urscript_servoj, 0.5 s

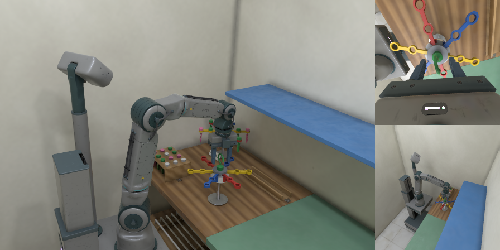R joints 24 4 34 103 -2 74 109, 462 55 202, 0 1 -100, 99 -17 0, 56. Torso joints 376. Base. Camera -287 -1035 934, 43 81 -40, 89 -46 3
servoj([0.4238, 0.0620, 0.5850, 1.7944, -0.0304, 1.2931, 1.9084])
rq_move(125)
set_torso([0.376])
set_base([0.000, 0.000, 0.0000])

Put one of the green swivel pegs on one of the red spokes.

servoj([0.4156, 0.0435, 0.5728, 1.6223, -0.0184, 1.4811, 1.8991])
set_base([0.000, 0.000, -0.0004])
